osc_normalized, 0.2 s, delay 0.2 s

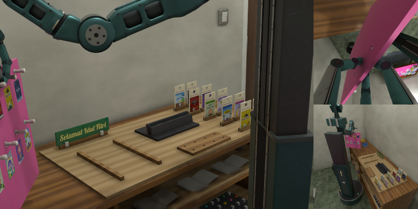R 639 93 446, -22 10 -97, -97 6 23, 1, tips 0 -16 149, 4 2 150, -5 3 151. Base. Camera 319 1070 676, -7 -95 -30, -100 8 -4

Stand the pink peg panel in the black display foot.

[0.000, 0.000, 0.000, 0.000, 0.000, 0.000, 0.25, 0.000, 0.000, 0.000, 0.000, 0.000, 0.000, 0.000, 0.000, 0.000, 0.000, 0.000, 0.194]
